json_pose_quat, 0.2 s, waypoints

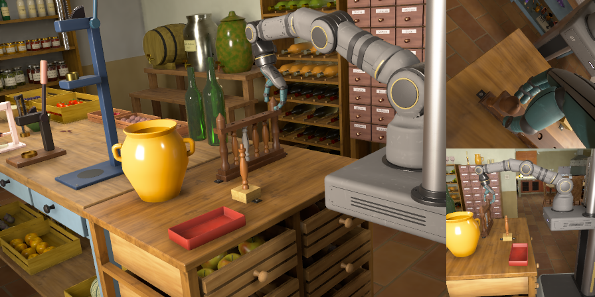R 578 -100 180, 39 0 -92, -92 -2 -39, 33, tips 13 17 104, 17 61 106, 3 62 105. Base. Camera -444 978 506, 73 -62 -30, -66 -74 -10
{"arm": {"position": [0.578, -0.100, 0.180], "rotation": [0.142, -0.700, 0.686, -0.142], "gripper": 0.033, "thumb": [0.013, 0.017, 0.104], "index": [0.017, 0.061, 0.106], "middle": [0.003, 0.062, 0.105]}, "base": [0.000, 0.000, 0.000]}

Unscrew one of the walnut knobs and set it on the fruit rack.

{"arm": {"position": [0.578, -0.100, 0.179], "rotation": [0.142, -0.701, 0.685, -0.142], "gripper": 0.032, "thumb": [0.012, 0.016, 0.105]}}
